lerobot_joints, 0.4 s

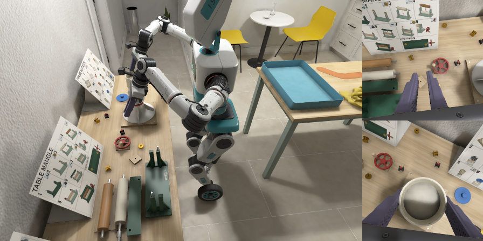R joints 108 28 -86 103 -90 84 53, 497 -43 1072, 36 15 -92, 40 -91 1, 89. L joints 122 63 -95 115 -90 92 58, 480 301 1111, 44 6 -90, 13 -99 -1, 19. Torso joints 350. Base. Camera 269 1071 1791, -4 -72 -69, -100 5 1
{"right_j1.pos": 107.9, "right_j2.pos": 27.7, "right_j3.pos": -86.5, "right_j4.pos": 103.2, "right_j5.pos": -90.5, "right_j6.pos": 83.9, "right_j7.pos": 53.0, "right_grip.pos": 69, "left_j1.pos": 121.9, "left_j2.pos": 62.9, "left_j3.pos": -94.8, "left_j4.pos": 114.8, "left_j5.pos": -89.6, "left_j6.pos": 92.2, "left_j7.pos": 58.4, "left_grip.pos": 15, "t1.pos": 350.3, "forward.pos": 0.0, "left.pos": 0.0, "turn_left.pos": 0.0}

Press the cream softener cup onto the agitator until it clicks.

{"right_j1.pos": 106.7, "right_j2.pos": 27.9, "right_j3.pos": -87.3, "right_j4.pos": 103.8, "right_j5.pos": -91.7, "right_j6.pos": 82.9, "right_j7.pos": 53.5, "right_grip.pos": 62, "left_j1.pos": 121.8, "left_j2.pos": 62.7, "left_j3.pos": -94.9, "left_j4.pos": 114.5, "left_j5.pos": -89.6, "left_j6.pos": 92.1, "left_j7.pos": 58.2, "left_grip.pos": 15, "t1.pos": 349.9, "forward.pos": 0.0, "left.pos": 0.0, "turn_left.pos": 0.0}
